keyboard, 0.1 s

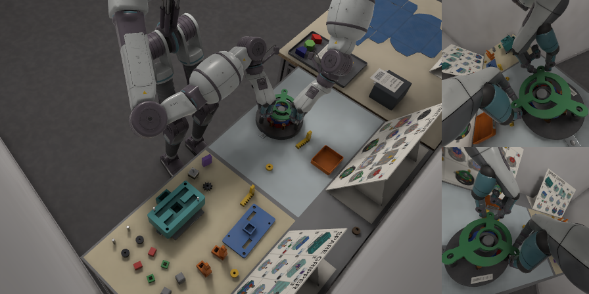R 197 1307 1042, 1 100 3, 31 2 -95, 9, tips 21 37 153, 24 77 155, 9 56 79. L 331 1305 1015, -2 100 4, 67 -2 74, 9, tips 22 -38 153, 23 -79 155, 9 -56 78. Base. Camera 2249, 2 83 56, 100 -3 0

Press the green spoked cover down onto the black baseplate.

R> f2 w1 x9 L> f2 x9
